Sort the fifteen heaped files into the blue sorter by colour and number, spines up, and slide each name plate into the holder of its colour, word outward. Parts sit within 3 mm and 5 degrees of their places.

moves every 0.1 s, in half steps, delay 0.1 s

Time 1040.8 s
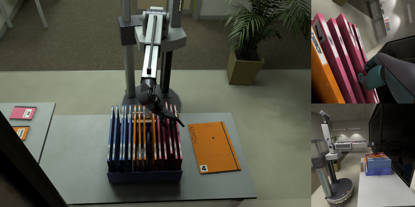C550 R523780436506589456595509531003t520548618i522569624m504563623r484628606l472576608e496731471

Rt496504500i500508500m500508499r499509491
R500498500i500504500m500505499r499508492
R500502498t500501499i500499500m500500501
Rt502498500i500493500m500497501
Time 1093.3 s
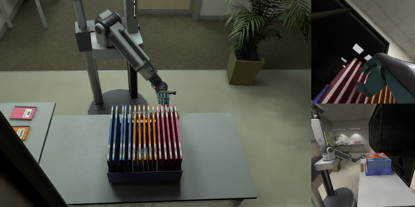C550 R524796489503524403501403476030t515525622i521570623m504570623r487571620l472573607e502795555

hold
hold
R499468494
R499436490
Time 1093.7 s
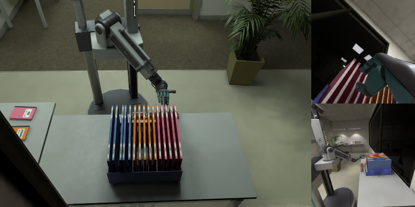C550 R524795490503524403501403476030t515525622i521570623m504570623r487571620l472573607e502793555

R499418488
R497414484
R491414471500504496500
R480420454503510490500
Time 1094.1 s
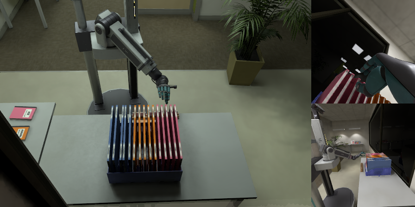C550 R524778487502525403501403475030t515525622i521570623m504570623r487571620l472573607e501778553

R465440426508520483500
R449458401512528477500
R438470388515534471500
R431474393515538469500
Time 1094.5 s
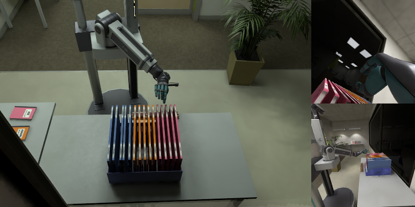C550 R516766471491532406483406470030t515525622i521570623m504570623r487571620l472573607e504766539

R424482411515540467500
R416490430515540467500
R412498452517540467500
R409502466517542467500
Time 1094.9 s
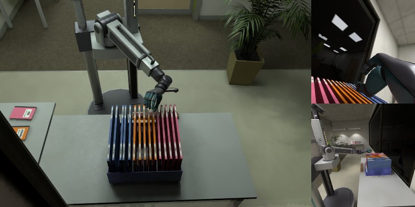C550 R499763454475546415454417469030t515525622i521570623m504571623r487571620l472573607e504757523

R406506471517542467500
R406506471517542465500
R406506473519542466500
R406506473519542468500
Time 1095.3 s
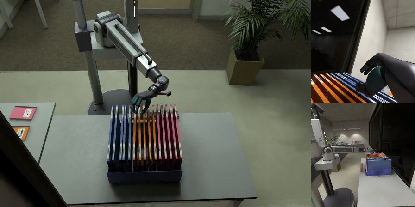C550 R482765450467560428430432476030t515525622i521570623m504571623r487571620l472573607e500750514

R406506473519542468500
R410512474517540467500
R432530480512530477500
R461546488507518489500
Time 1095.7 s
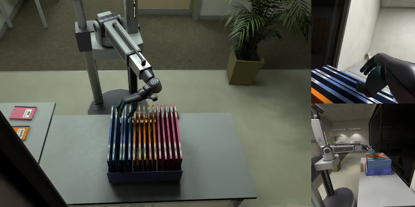C550 R461767445465578448410456494030t515525622i521570623m504571623r487571620l472573607e489740496

R484536495505508494500
R494516497
hold
hold
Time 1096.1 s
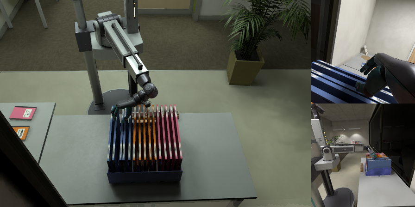C550 R458773444466581452409460498030t515525622i521570623m504571623r487571620l472573607e488743494

hold
R498508498
R496516498
R496518498
R496514498
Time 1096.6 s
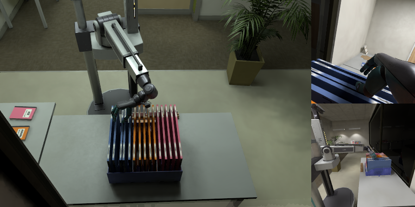C550 R457776444465581452409459498030t515525622i521570623m504571623r487571620l472573607e488745494

R498510498
hold
R498504498
R498504498
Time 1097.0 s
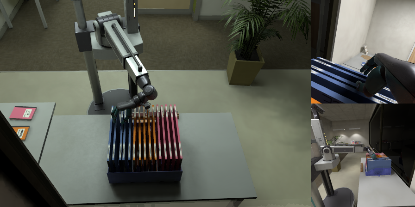C550 R457777444466581452409460498028t515527621i521570623m504571623r487571620l472573607e487746494

Rt500497500
Rt500496501
Rt500495501
hold
Rt499495501
R498504498t499495501
R498506498t499494501
hold
Rt498493502
hold
R498506496t497492502
hold
Rt497491502
hold
R494506495t496490502
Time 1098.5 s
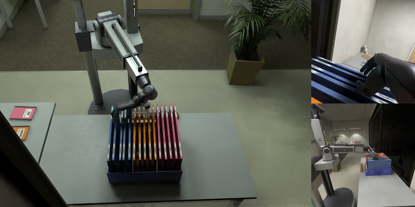C550 R457777444466581452409460498028t516527621i521570623m504571623r487571620l472573607e487746494

R492506495
R490506497t496489502
R488506497
R488506497t496489502
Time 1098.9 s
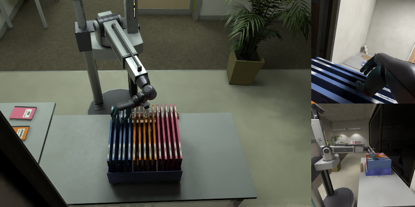C550 R456777444466581452408460498028t516527622i521570623m504571623r487571620l472573607e486746494

R490506495t495489502
Rt495488502
R494506495
hold
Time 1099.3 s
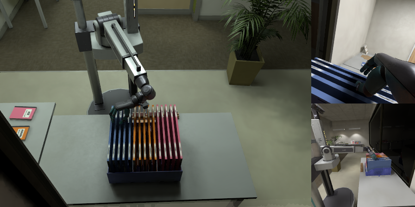C550 R455777444466581452408460498029t516526622i521570623m504571623r487571620l472573607e485746494

R496506498
R498504498
R498502496t495489501
hold
R496502498
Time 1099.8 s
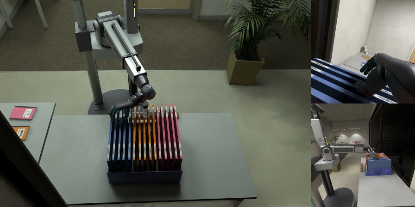C550 R455776444466581452408460498032t515523623i521570623m504571623r487571620l472573607e485745494

R496502498t495492500
R498502498t496494500
R498500498t496495500
Rt496497500
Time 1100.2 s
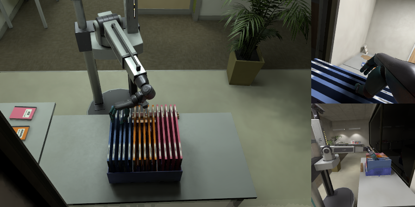C550 R455776444466581452408460498035t515520623i521570623m504571623r487571620l472573607e485745494

R496496498t496499500
R498492498t497500500
R498484498t499502500
R498480498t503505499
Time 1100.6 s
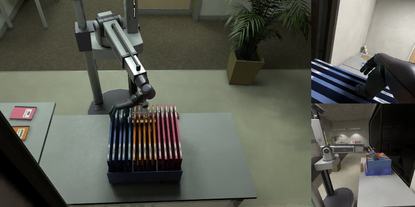C550 R455775444466581452409460498036t511519623i521570623m504571623r487571620l472573607e485743494

R498486500t504506499
hold
hold
hold
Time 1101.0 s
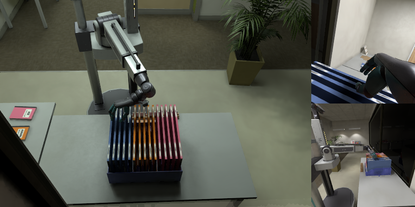C550 R455772444466581452409460498030t515525622i521570623m504571623r487571620l472573607e485742494

B504499500
B515496500
B529493500
R497506490 B538492500
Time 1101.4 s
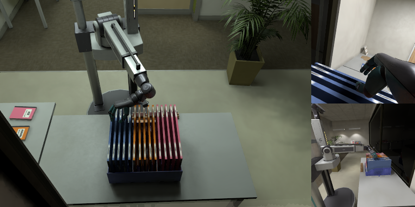C550 R454772439466581452409460498030t515525622i521570623m504571623r487571620l472573607e485742487

B539492501
B529494501
B514497500
hold
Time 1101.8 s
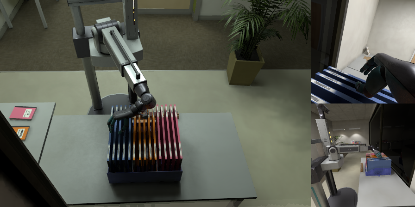C550 R455773425466581452409459497030t515525622i521570623m504571623r487571620l472573607e485742476

hold
hold
hold
hold
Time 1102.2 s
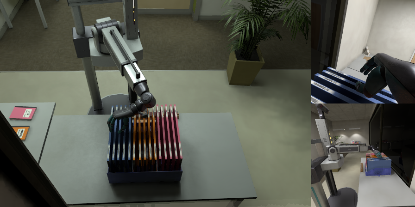C550 R455772426466581452409459497030t515525622i521570623m504571623r487571620l472573607e485742475

hold
hold
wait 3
R510486481495490510500t500496500i500504500m500504499r500504500l501503500
R524474460490478519500t500493500i500507500m500507499r500507500l501506500
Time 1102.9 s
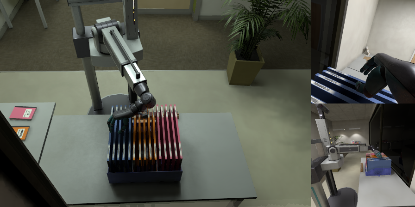C550 R455772425465580451409459497030t515525622i521570623m504571623r487571620l472573607e486742476

R535468443485468527500
R540468433483462533500i500504500m500503500l500504500
R543466428481460534500
R543466428481458534500
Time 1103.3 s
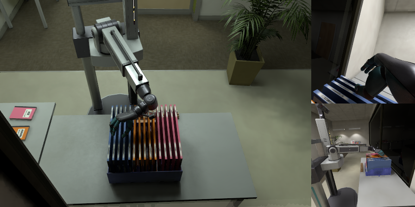C550 R462765413463567436422440482043t515518622i521577623m504577623r487578620l473579607e489746474

R543466428479456534500
R543466428479456536500
R541466427479458536500
R541468425479458534500
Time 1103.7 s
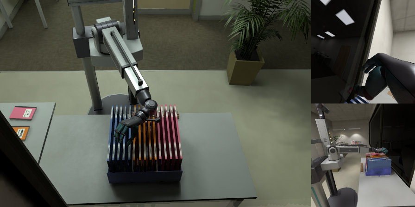C550 R472757397470549418447420472044t515518622i521577623m504577623r487578620l473579607e487752468

R541468427481456534500
R538468431483456535500
R538472437485454535500
R535480445489452535500
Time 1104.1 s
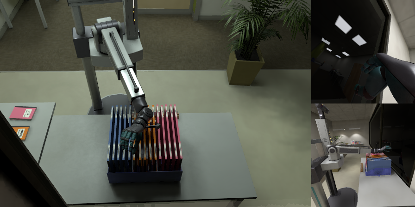C550 R481749382487533406478407471044t515518622i521577623m504577623r487578620l473579607e479755459

R532488459495452536500
R529494471501452534500
R528500484507454533500
R525508494511454533500
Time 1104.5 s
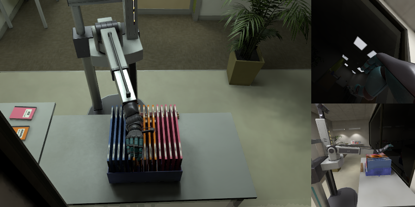C550 R489747374510530405512405471044t515518622i521577623m504577623r487578620l473579607e468753452

R520514504515456532500
R515518509519460532500
R515520513521462532500
R519522516521460532500
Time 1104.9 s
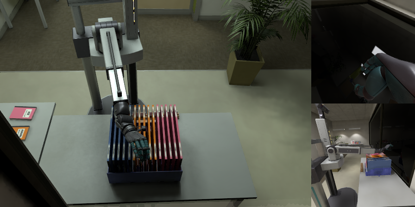C550 R494751376528545415542415469044t515518622i521577623m504577623r487578620l473579607e459746448

R519522516523458532500
R521524516525458534500
R519524516525460534500
R521522516525458534500
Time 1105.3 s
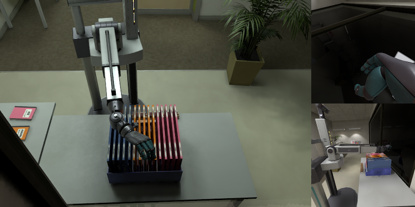C550 R499756380537565433569433473044t515518622i521577623m504577623r487578620l473579607e454738441

R523522516525458534500
R523522514523458534500
R525522514523458534500
R525522514523458534500
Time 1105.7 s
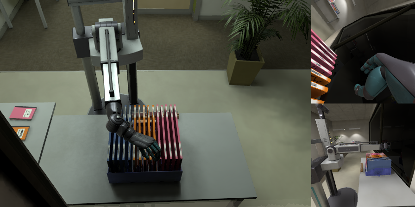C550 R504762384535583456589456488044t515518622i521577623m504577623r487578620l473579607e457729428

R519534512520468528500
R511550507512480517500
R504544504507490509500
hold
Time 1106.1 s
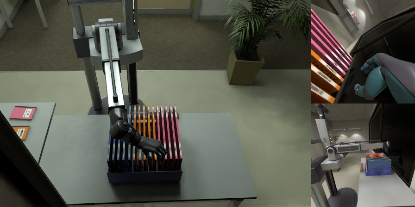C550 R507770387528592472596472502044t515518622i521577623m504577623r487578620l473579607e462731420

R500504500
hold
hold
R498498500
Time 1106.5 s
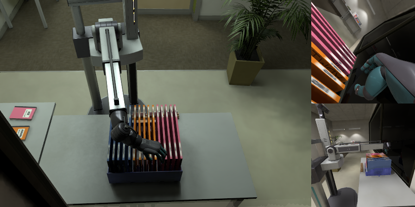C550 R507772387527592473596473503044t515518622i521577623m504577623r487578620l473579607e462731420

hold
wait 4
R500516500
R500534500
R498538502
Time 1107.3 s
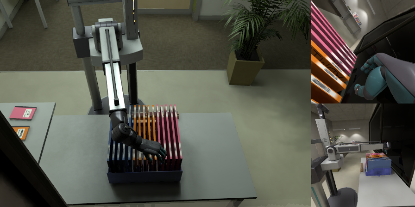C550 R508775387527592473596472503044t515518622i521577623m504577623r487578620l473579607e462734420

R498532504
R497520510
R499508512
R499500508
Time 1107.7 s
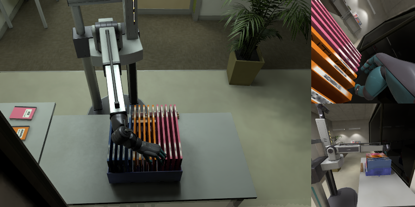C550 R507780389527592473596472503044t515518622i521577623m504577623r487578620l473579607e462738422

hold
R498498500
hold
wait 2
R499486494t501500501
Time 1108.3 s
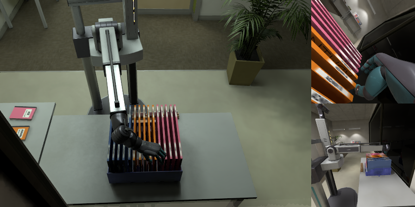C550 R507779389527592473596473503044t514518622i521577623m504577623r487578620l473579607e462738422

R499470488
R499458490
R498456496
R500470498
